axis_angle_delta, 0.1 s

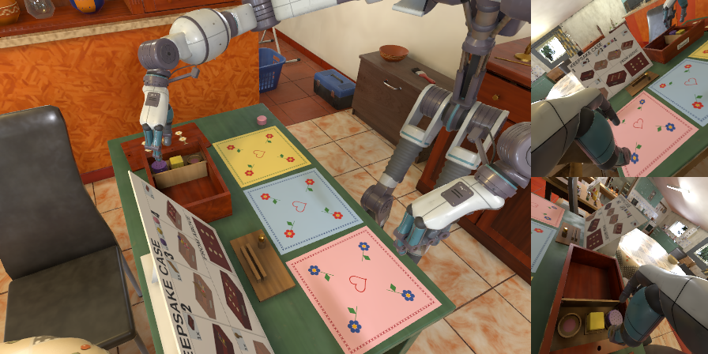R 757 -468 117, 6 -3 -100, 76 65 3, 34, tips 21 20 153, 22 95 155, 9 54 93. L 562 202 154, 0 -1 -100, -91 42 0, 32, tips 21 -22 153, 22 -95 155, 8 -55 93. Base. Camera 1063 295 695, -50 -55 -67, -74 68 0

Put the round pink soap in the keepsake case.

right position: -6.0 -0.4 1.2; rotation: 0.48 0.51 0.71 2.9; gripper: 3.3; thumb: 0.0 0.1 0.0; index: 0.0 -0.1 0.0; middle: 0.0 0.0 -0.1
left position: -0.1 0.0 0.0; gripper: 3.3; thumb: -0.1 0.0 0.0; index: 0.0 -0.1 0.0; middle: 0.0 0.0 0.0
base: 0.0 0.0 0.0
